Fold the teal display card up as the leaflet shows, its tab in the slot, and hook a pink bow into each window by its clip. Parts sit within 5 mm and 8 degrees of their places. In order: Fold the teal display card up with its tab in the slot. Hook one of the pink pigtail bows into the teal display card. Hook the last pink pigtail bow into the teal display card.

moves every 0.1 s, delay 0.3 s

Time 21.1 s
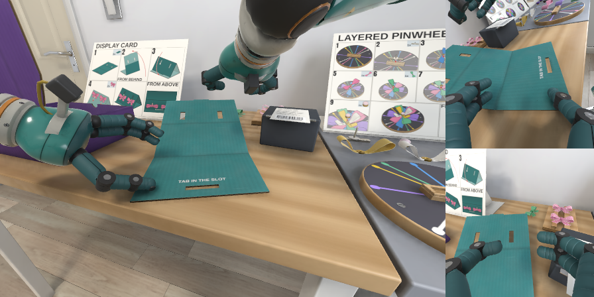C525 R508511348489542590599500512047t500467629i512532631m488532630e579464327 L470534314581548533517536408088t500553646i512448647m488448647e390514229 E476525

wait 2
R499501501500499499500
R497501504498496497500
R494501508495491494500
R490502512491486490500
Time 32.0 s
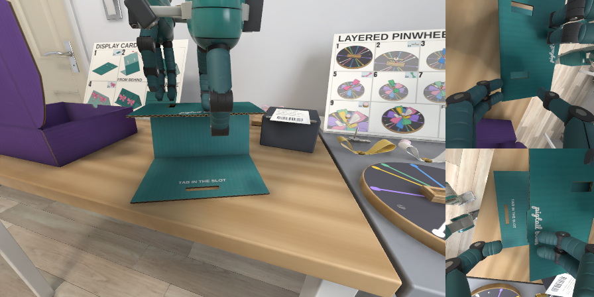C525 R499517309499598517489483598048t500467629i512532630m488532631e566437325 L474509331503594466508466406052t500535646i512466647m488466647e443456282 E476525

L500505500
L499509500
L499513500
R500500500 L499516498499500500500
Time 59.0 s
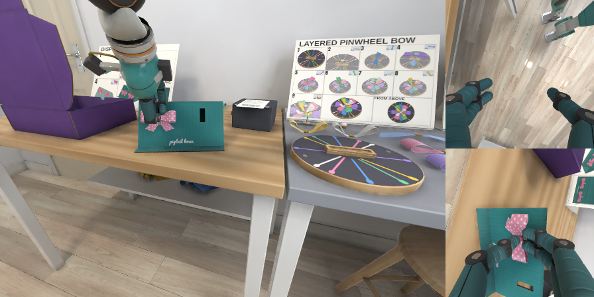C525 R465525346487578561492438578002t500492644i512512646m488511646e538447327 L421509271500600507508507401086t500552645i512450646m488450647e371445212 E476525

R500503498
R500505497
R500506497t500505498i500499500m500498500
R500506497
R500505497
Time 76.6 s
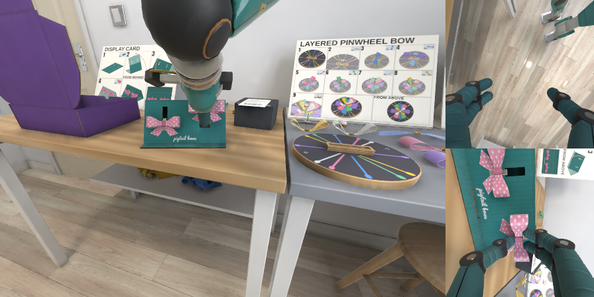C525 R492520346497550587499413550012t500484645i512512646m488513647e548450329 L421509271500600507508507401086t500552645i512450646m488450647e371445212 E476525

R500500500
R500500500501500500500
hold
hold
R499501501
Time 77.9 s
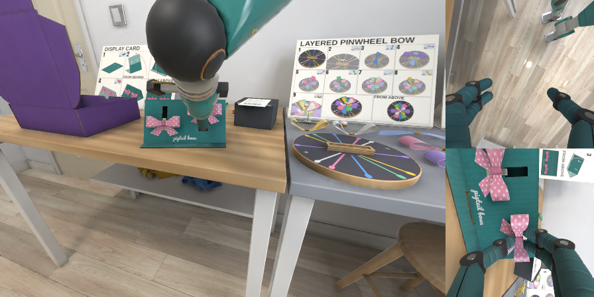C525 R491523350496547588498412547011t500484645i512513647m488513647e546453329 L421509271500600507508507401086t500552645i512450646m488450647e371445212 E476525

R500502502
hold
hold
hold
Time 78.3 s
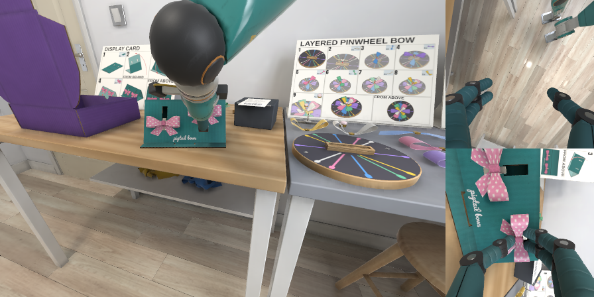C525 R491524352496547588498412547011t500484645i512513647m488513647e547453329 L421509271500600507508507401086t500552645i512450646m488450647e371445212 E476525

R500502500
R500503500
R500503499
R500503498
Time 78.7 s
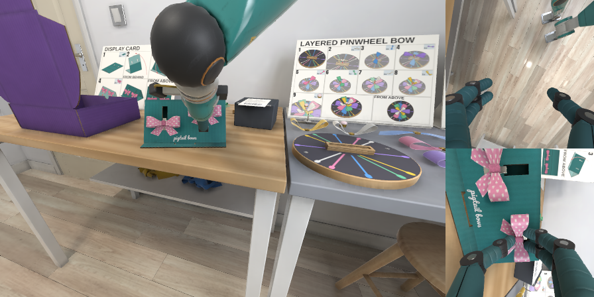C525 R491524352496547588498412547011t500485645i512513647m488513647e547453329 L421509271500600507508507401086t500552645i512450646m488450647e371445212 E476525

R500503498
R500502499
hold
hold
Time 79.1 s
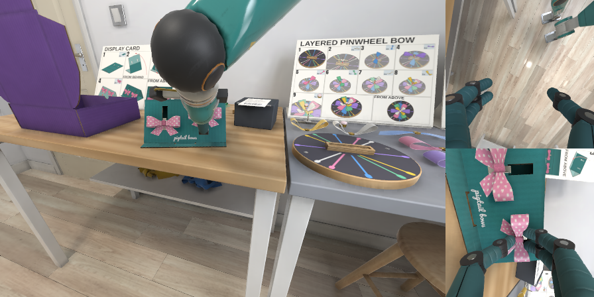C525 R491526352496547588498412547011t500485645i512513647m488513647e546454329 L421509271500600507508507401086t500552645i512450646m488450647e371445212 E476525

R500502499
R501504498
R501506497499499500500i500494498m500493498
R501508496498499500500i500492497m500492497
R501510496497499500500i500491497
R501511496i500489496
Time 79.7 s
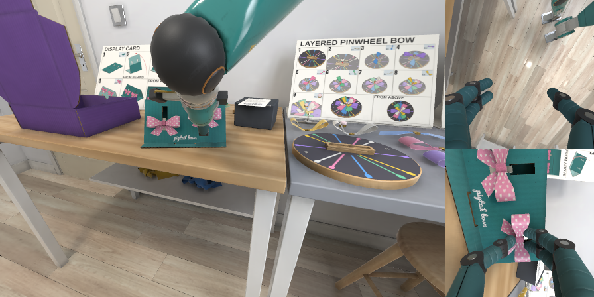C525 R491526351496546588498411546011t500486645i512514647m488514647e546455329 L421509271500600507508507401086t500552645i512450646m488450647e371445212 E476525

R500504498499500500500t500504498i500493497
R500502498t500503499i500495498m500493498
Rm500494498
Rt500504499
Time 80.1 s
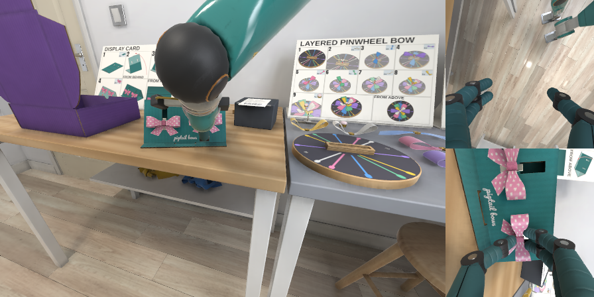C525 R491529350495549587498413549011t500486644i512513647m488514647e546456330 L421509271500600507508507401086t500552645i512450646m488450647e371445212 E476525

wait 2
Rt500502499i500497499m500497499
Rt500499500i500499500m500499500
Rt500498500i500501500m500502500
Rt500497500i500503500m500503500
Rt500496500i500504500m500504500
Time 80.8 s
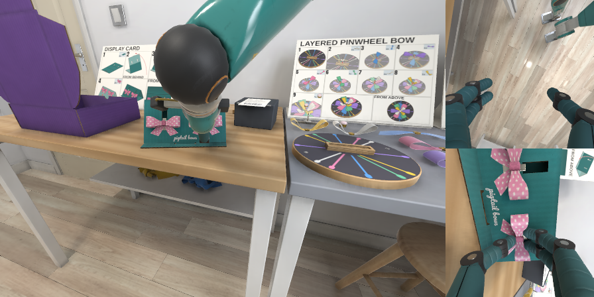C525 R491530349495549587498413549011t500486645i512513647m488514647e546457330 L421509271500600507508507401086t500552645i512450646m488450647e371445212 E476525

Rt500491500i500510499m500509499
Rt500493501
Rt500494501i500507500m500506500
hold
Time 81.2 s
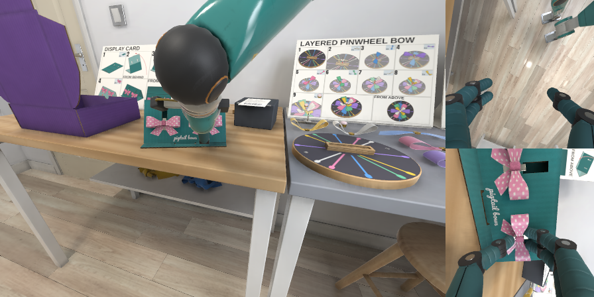C525 R491530349495549587498413549017t500483645i512516647m488517647e546457330 L421509271500600507508507401086t500552645i512450646m488450647e371445212 E476525

hold
hold
R500499499
hold
R500499499
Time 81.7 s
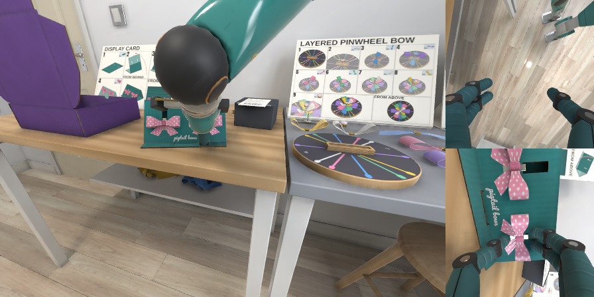C525 R491530349496549587498413549033t500475645i512525647m488524647e546457330 L421509271500600507508507401086t500552645i512450646m488450647e371445212 E476525

R500500499
hold
hold
hold
R500499498
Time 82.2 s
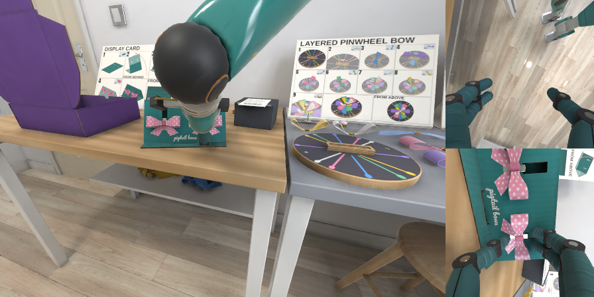C525 R491530349496549587498413549033t500475646i512525647m488524647e546457330 L421509271500600507508507401086t500552645i512450646m488450647e371445212 E476525

R500498496
R500495492e493492498
R500491487e487484496
R500485480e486482495
R501481474e483477493
R501478471e477469489
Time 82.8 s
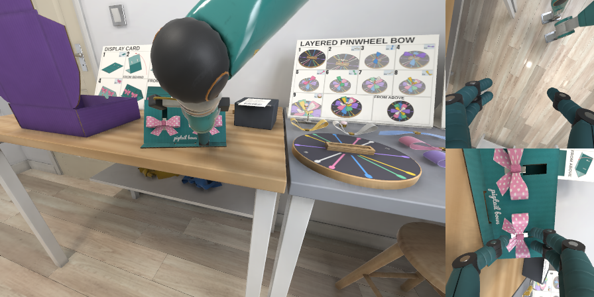C525 R491529347495549587498413549033t500475646i512525647m488524647e544455329 L421509271500600507508507401086t500552645i512450646m488450647e371445212 E476525

R501478472e475467486
R500483479e481474488 Le501498500
R500489487e489483492
R501496494e496493497
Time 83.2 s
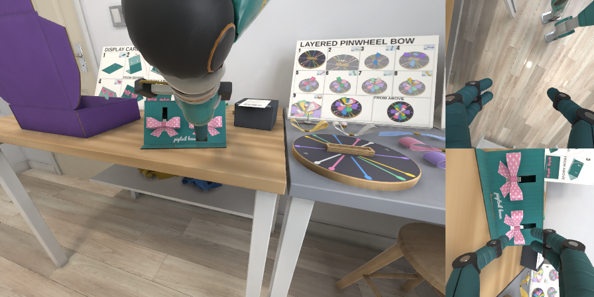C525 R492521337495549587498413549033t500475646i512525647m488524647e537445326 L421509271500600507508507401086t500552645i512450646m488450647e371445212 E476525

Re498495498
hold
hold
hold
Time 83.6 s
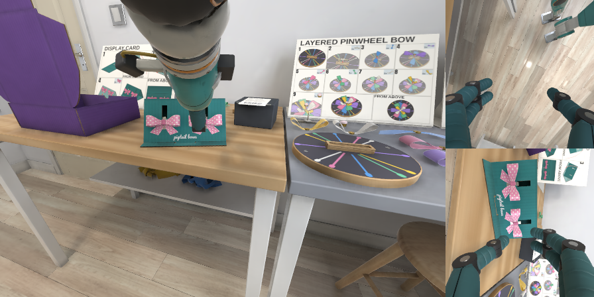C525 R492515330495549587498413549033t500475646i512525647m488524647e531437322 L421508271500600507508507401086t500552645i512450646m488450647e371444212 E476525

hold
hold
hold
hold
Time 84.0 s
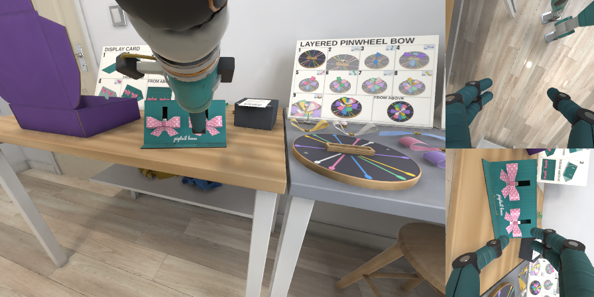C525 R492516330496549587498413549033t500475646i512525647m488524647e531437322 L421509271500600507508507401086t500552645i512450646m488450647e371445212 E476525

hold
hold
hold
hold
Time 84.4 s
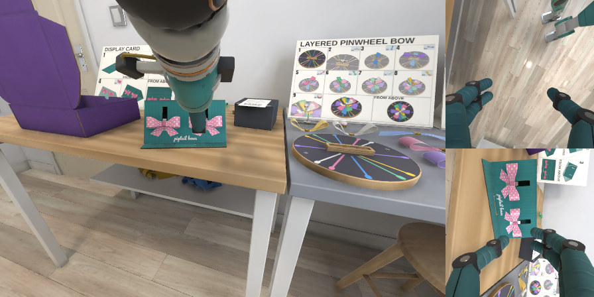C525 R492516330496549587498413549033t500475646i512525647m488524647e531437322 L421509271500600507508507401086t500552645i512450646m488450647e371445212 E476525

hold
hold
hold
hold
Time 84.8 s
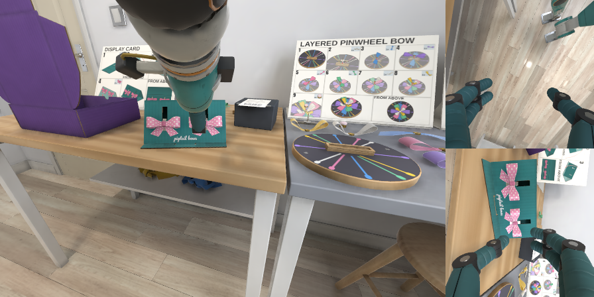C525 R492516330496549587498413549033t500475646i512525647m488524647e531437322 L421509271500600507508507401086t500552645i512450646m488450647e371445212 E476525

done
